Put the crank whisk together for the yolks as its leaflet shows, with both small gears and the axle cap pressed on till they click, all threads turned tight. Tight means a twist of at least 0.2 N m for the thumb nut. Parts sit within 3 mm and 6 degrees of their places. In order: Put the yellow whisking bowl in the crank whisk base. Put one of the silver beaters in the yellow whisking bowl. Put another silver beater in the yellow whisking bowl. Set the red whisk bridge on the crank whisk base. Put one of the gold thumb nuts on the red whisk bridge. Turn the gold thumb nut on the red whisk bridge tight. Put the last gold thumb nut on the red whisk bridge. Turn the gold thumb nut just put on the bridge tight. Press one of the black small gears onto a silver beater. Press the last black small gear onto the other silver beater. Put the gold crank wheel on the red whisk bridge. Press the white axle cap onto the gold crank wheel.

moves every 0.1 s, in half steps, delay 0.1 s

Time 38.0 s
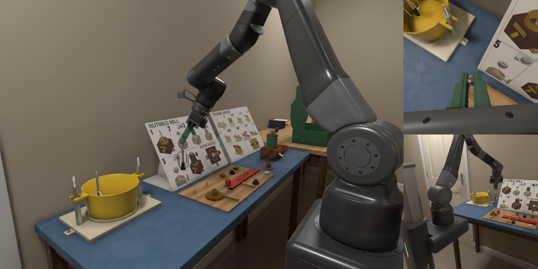C512 R479553475450587501502500600007e547441415

R407446437
R406450435498502501500
R403458437498504501500
R401470441501504502500
R403494452501504502500
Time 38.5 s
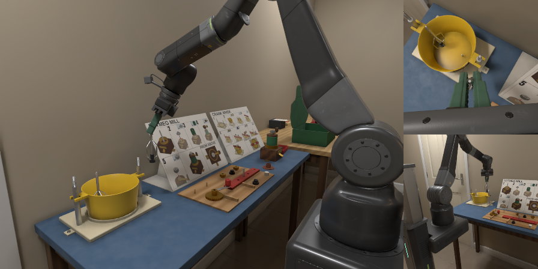C512 R453541459450587502504500600007e540439403

R410522466499506503500
R426558482499506503500
R446586491500506500500
R469596497500508500500
R486592500501508502500
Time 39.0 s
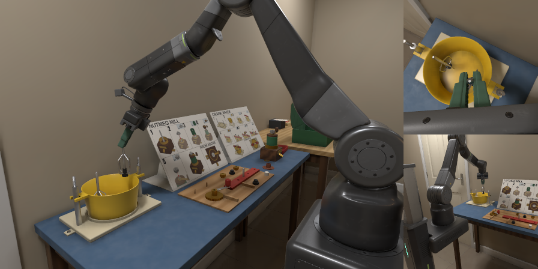C512 R433554452450587504509500600007e524448402

R498570501
R503546501500502500500
R503520501
hold
hold
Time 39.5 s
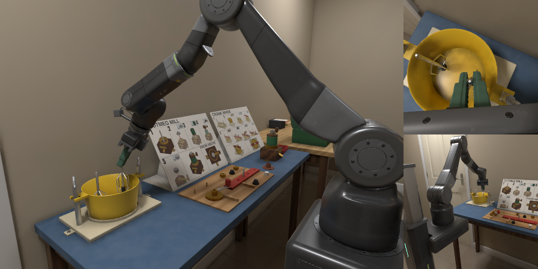C512 R431568452450586506512500599007e516456405

hold
hold
hold
R504498499
hold
R503498501
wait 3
R503502501
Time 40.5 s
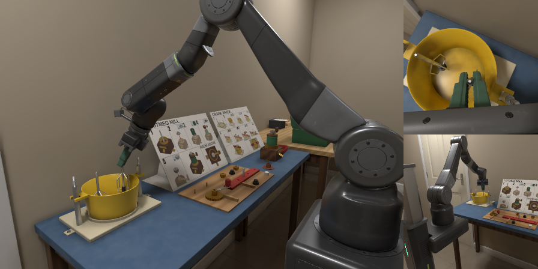C512 R432568453450586506512500599007e516456405

R503504501
R503508498
R503508498
R502510499
R502510499
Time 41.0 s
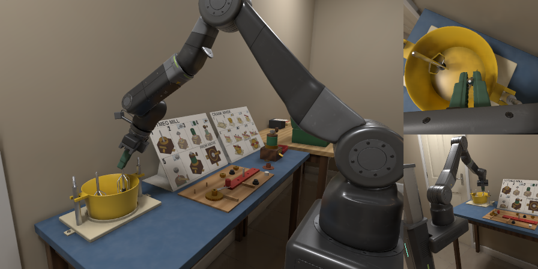C512 R432570453450586506512500599007e516456406

R502510499
R503508501
R503508501
R502510499
R502510499
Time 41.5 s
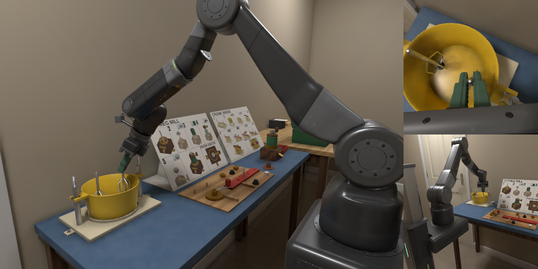C512 R432573453450586506512500599007e514458406

R502510499
R503510501
R503508501
hold
hold
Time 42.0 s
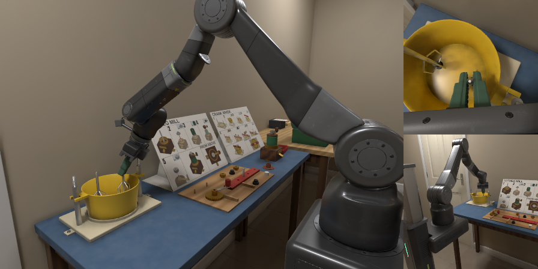C512 R432576453450586506512500599007e513459407

R502498499501500502519
hold
hold
hold
hold
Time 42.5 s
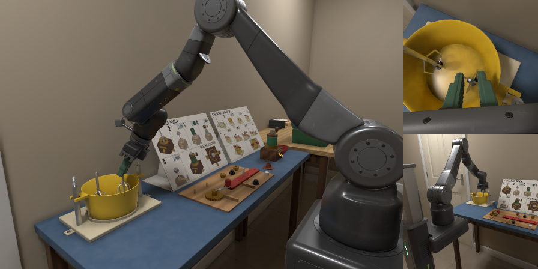C512 R432576453449586506512500599026e513459407

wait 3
R502482499
R502462499
R502442499
R506436501
R518442505
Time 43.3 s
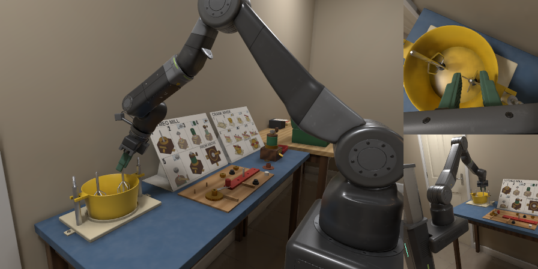C512 R432569453449586506512500599026e516456405

R537456512500502500506
R569468524499504498500
R598474538500504500500
R615486550500504500500
R620500557500504500500
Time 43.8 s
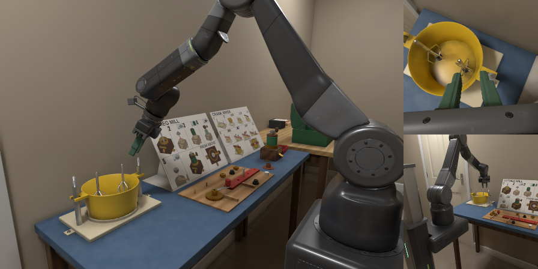C512 R445558458450586507514500599030e528447405

R619512560
R618520561499498498500
R618524561499492498500
R616526562500490500500
R615530560500490500500
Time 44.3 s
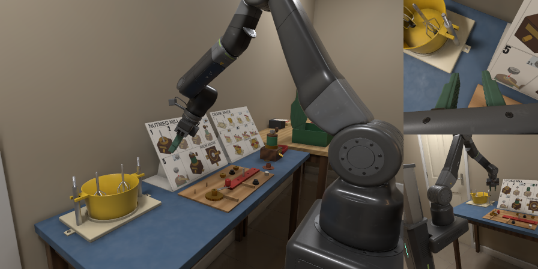C512 R477561474450586507513500599032e542443415

R614530559501490497500
R614530559501490497500
R614532559500492500500
R614536559500496500500
R614536559
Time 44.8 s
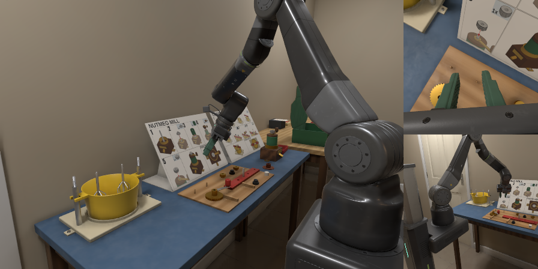C512 R507570490449586502504500600032e554447431

R614536559502504499500
R613538557500508500500
R603540554500510500500
R589542547501510497500
R562538531501508497500
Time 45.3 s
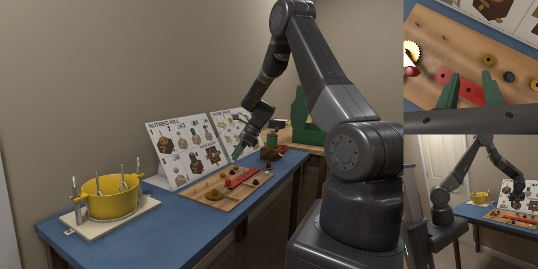C512 R537580506449586504508501600032e568455446

R534530516
R515516504
hold
R501498497
hold
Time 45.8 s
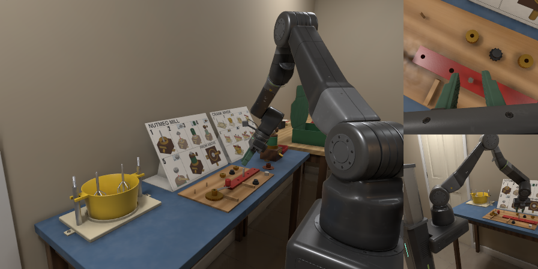C512 R546587511450586506512500599032e572460452

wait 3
R498498497
hold
R499498496
hold
hold
R501512497500502500500
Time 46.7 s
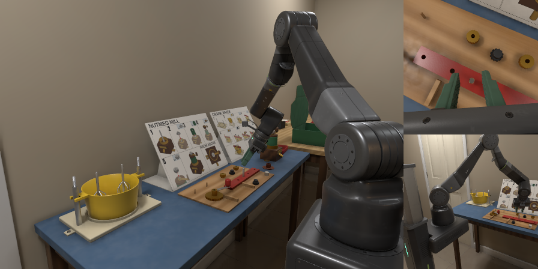C512 R546587511450587506512500599032e572460452

R499526498
R499538498
R499542498503500501500
R501540497
R501532497
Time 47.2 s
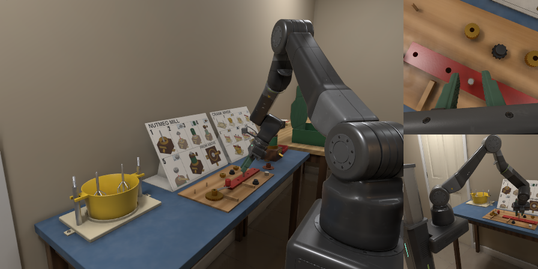C512 R546596511450586507513500599032e571465456

R501516497
hold
hold
R501498497500500500468
hold
hold
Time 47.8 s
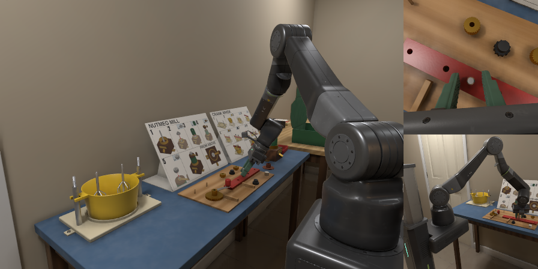C512 R546599511450586507513500599032e571468458

hold
hold
hold
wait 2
R501482497
R499462498
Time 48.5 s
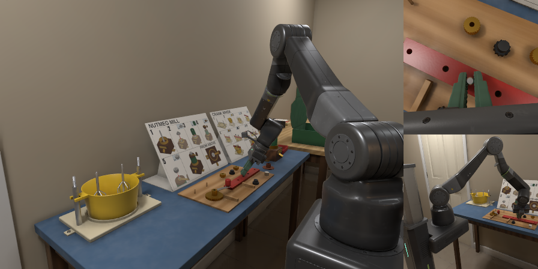C512 R546599511450586506513500599009e571468458

R499430498500502500500
R499404496500504500500
R494382494500506500500
R486374490500506500500
R472376483
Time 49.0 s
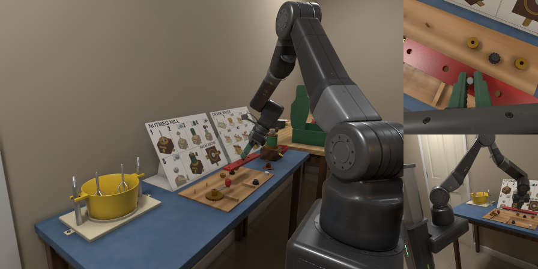C512 R545576510450586508516500599009e572455447

R456384474500502500500
R434404462
R413426450501498502500
R399450442
R394466438
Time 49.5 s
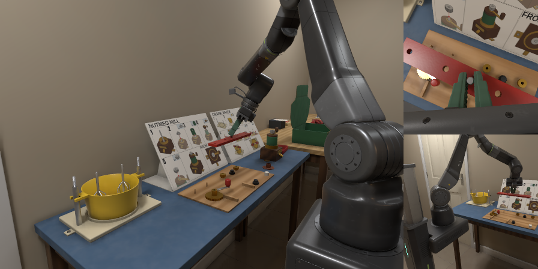C512 R528551501451587509517500599009e568441426

R392478435
R392486435
R390490436500502500500
R390492436
R389494435501504502500
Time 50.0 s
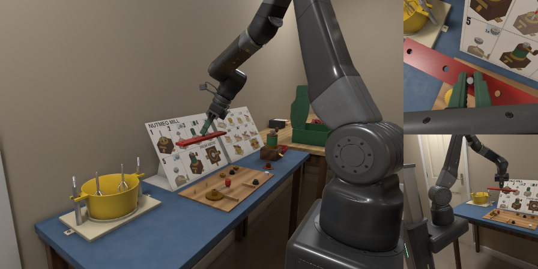C512 R498548485451587509518500598009e557437414

R392496435501504502500
R392496435
R390496436501502502500
R390498436
R390498436500498500500
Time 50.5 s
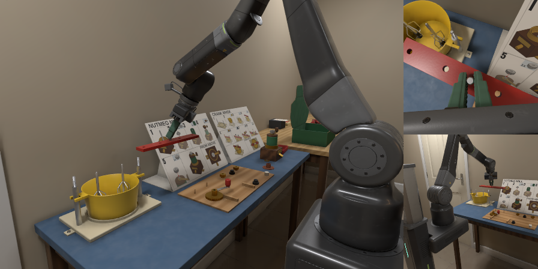C512 R468547468451587511521499598009e545438406

R391498438500496500500
R392500435499494503500
R392502435499494503500
R396508437500492500500
R408520446500492500500
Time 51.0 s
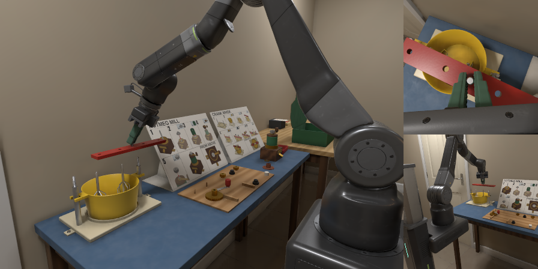C512 R438549451451587509517499599009e530443400

R426530458501494502500
R457534476
R483532489
R501518497
hold
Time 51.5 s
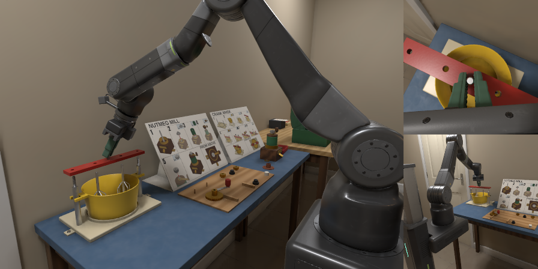C512 R424557443450587508513499599009e518452398

hold
R503496501
R503498501498500501500
R503500501
R504502499498500501500
R504504499498500501500
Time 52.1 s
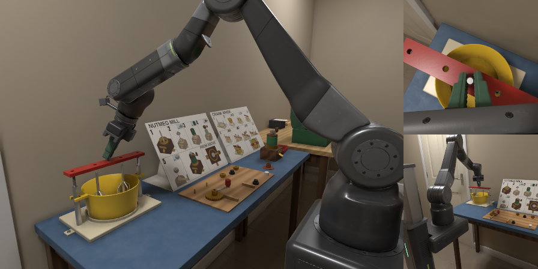C512 R424558443450586507513500599009e517452398

R503506501
R503508501
R503508501
R504508499
R503508501
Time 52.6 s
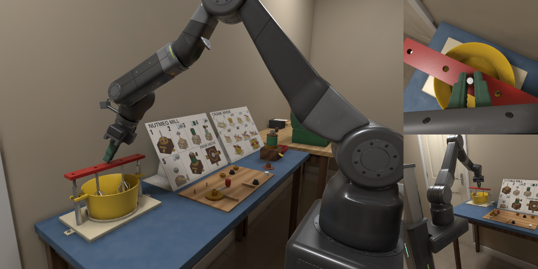C512 R425560443450586506513500599009e516453399

R503508501
R503508501
R503508498
R503508498
R503508501
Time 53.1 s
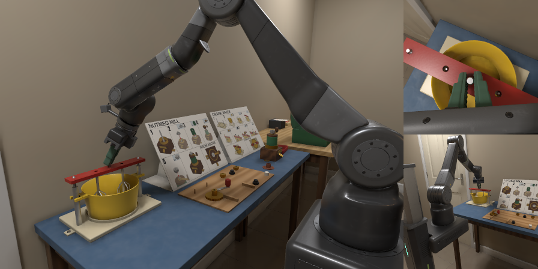C512 R425563443450586506513500599009e515454399

R503508501
R503508501
R502508499
R502506499
hold
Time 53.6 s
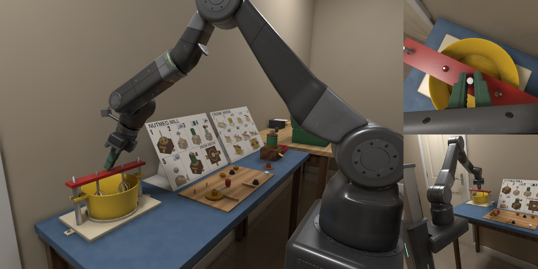C512 R425567443450586506513500599009e514456400

R504498499
hold
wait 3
R504496502
hold
hold
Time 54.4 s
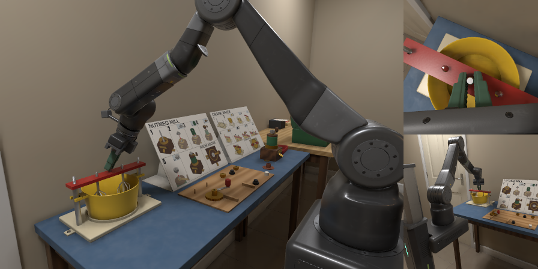C512 R425567443450586506513500599009e514456400

hold
R503498501500500500517
hold
hold
hold
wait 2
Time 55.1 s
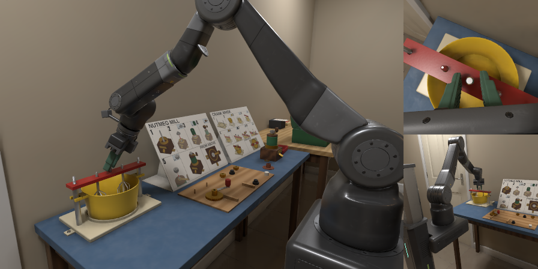C512 R425567443450586506513500599026e514456400

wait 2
R503482498
R503464498
R502448499
R505444504
R522456512500502500500
R543472524500504500516
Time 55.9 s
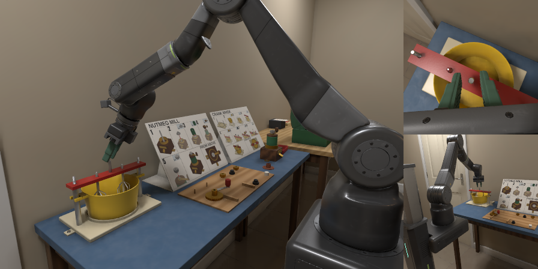C512 R425558443450586506513500599026e518452398

R571490542500508500500
R592498559500512500500
R605506572500512500500
R607510578500512500500
R607514580500512500500
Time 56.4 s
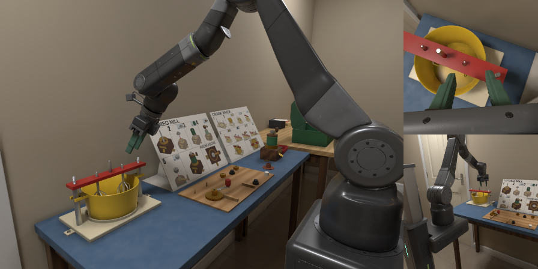C512 R444555456450586510521501598042e528446403

R607516580500510500500
R607516580500508500500
R605516579499508498500
R605520579501508497500
R604524577502506499500
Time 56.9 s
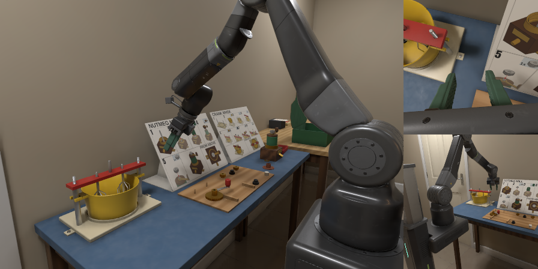C512 R473560478451586514529501596042e540444414

R604528577500506500500
R603532575500508500500
R602538574502510499500
R601544572502512499500
R597554570499512498500
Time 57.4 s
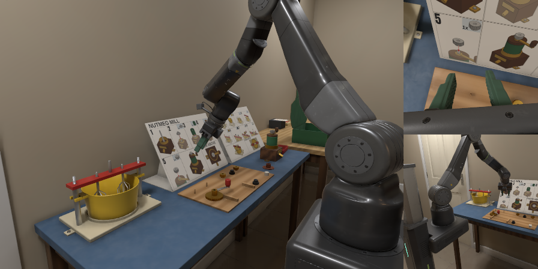C512 R500568499452586518536501593042e549448429

R590562567500512500500
R575574555502512499500
R559576542502510499500
R534564523
R514544507
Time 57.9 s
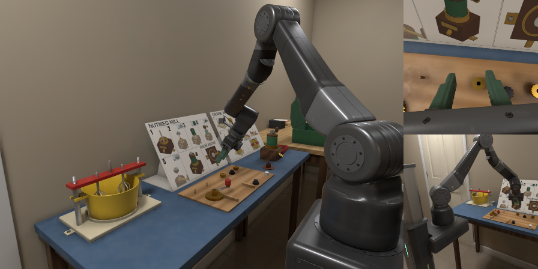C512 R522586515455586522545501589042e556459447

R503522498
R501506497
hold
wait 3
R498498497
hold
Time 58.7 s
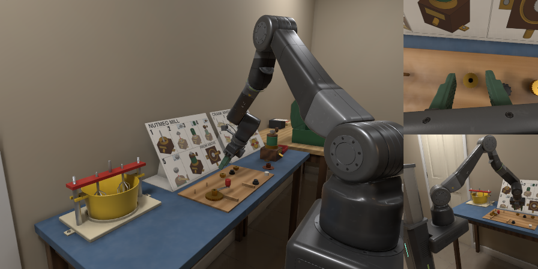C512 R524593516455586523546500589042e556464451

hold
hold
R499508496
R499518496
R498530497
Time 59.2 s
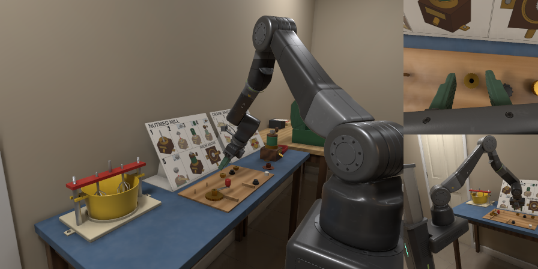C512 R524594516455586523546500589042e556464451

R499536498
R501534497
R502524499
R501512497
hold
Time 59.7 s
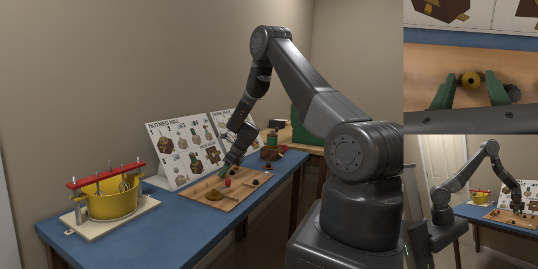C512 R524602516455586523546500589042e555470455

hold
R499498498502500499460
R500498500502500499460
R501498497500500500460
hold
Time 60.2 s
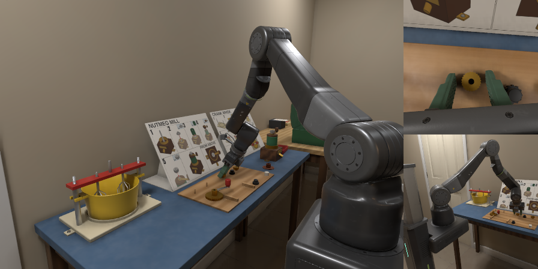C512 R523603516456587523546500589042e554470455

hold
R499498498500500500474
hold
hold
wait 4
R501480497
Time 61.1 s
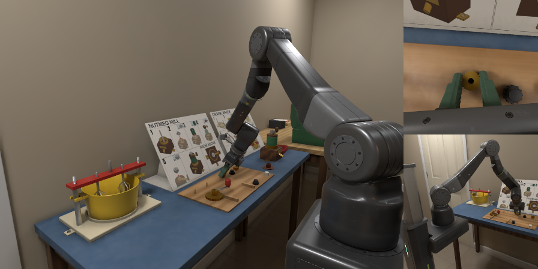C512 R523603516456587523546500589025e554470455

R501458497
R499426496
R497404495
R487384487
R476378478500498500500
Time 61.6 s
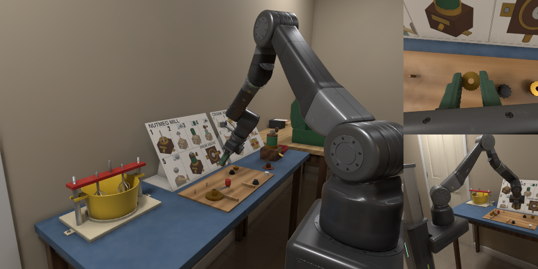C512 R523586515455587523546500589025e556461448

R457384461500494500500
R441398448500492500500
R423418436500488500500
R412438426500486500500
R404456417500486500500
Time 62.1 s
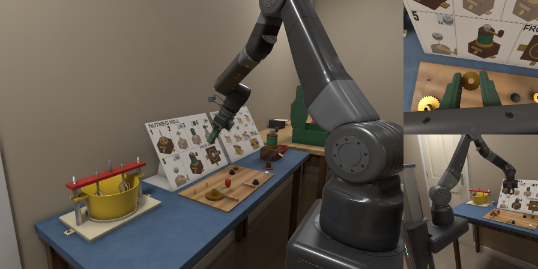C512 R508559503454587520540500592025e555445428

R400468415500486500500
R400478415500486500500
R400484415498486501500
R400488415498486501500
R399490413501486502500
